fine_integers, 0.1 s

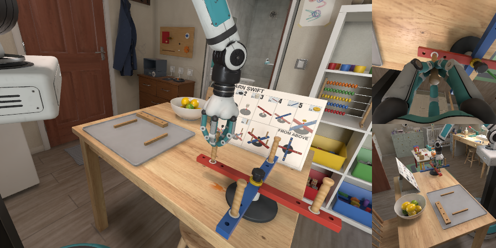R 556 -102 904, 0 0 -100, -37 -93 0, 11, tips 0 -12 146, 13 -4 147, 8 12 146, -8 12 146, -12 -4 147. Base. Camera 198 -474 1175, 50 77 -40, 85 -51 8
55563,-10228,90445,30818,-5910,-9,1136,0,-1204,14638,1255,-377,14665,833,1202,14584,-834,1171,14641,-1222,-381,14666,0,0,0

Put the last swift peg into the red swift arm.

55565,-10240,90164,30824,-5912,-11,0,0,390,13686,-1072,375,13109,-406,-561,13258,527,-683,13170,997,292,13116,0,3,-1
